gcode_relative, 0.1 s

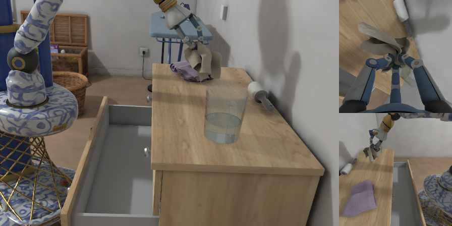R 600 356 525, 53 36 -77, 84 -36 41, 3, tips 0 -10 148, 8 6 148, -7 5 148. Camera 1305 -569 781, -60 69 -41, 73 68 7

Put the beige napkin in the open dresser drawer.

G91 G1 X0.0 Y0.0 Z0.0 A0.0 B0.0 C0.0 S51.8
